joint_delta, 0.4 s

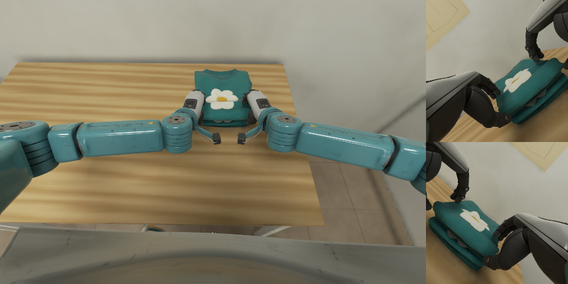R joints 56 36 -86 105 -8 -59 89, 533 -89 902, 39 13 -91, 90 12 41, 49, tips 15 15 124, 21 79 125, 4 79 126. L joints 56 28 -88 105 -9 -73 92, 523 62 905, 41 -8 -91, -91 1 -41, 48, tips 15 -15 124, 21 -78 126, 4 -78 126. Torso joints 362. Base. Camera 117 3 1402, 51 2 -86, 5 -100 0

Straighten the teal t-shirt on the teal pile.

R479487500466473521512504t500497500i500502500m500501500 L481488496462477525513505t500503500i500498500m500498500
